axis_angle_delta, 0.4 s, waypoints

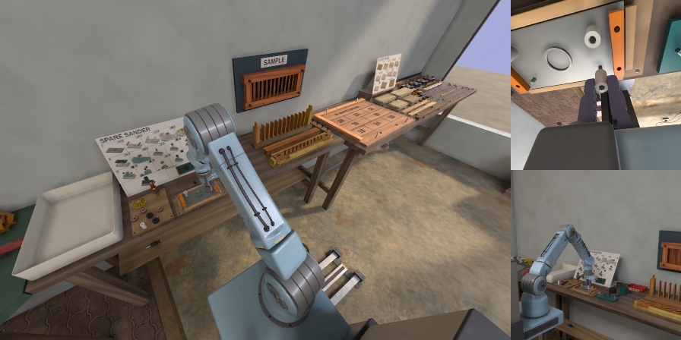R 587 50 52, 0 0 -100, 1 -100 0, 14. Base. Camera 10 141 687, 61 -38 -70, -53 -85 0

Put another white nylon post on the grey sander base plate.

position: -0.1 0.0 -1.1; gripper: 0.0
base: 0.0 0.0 0.0
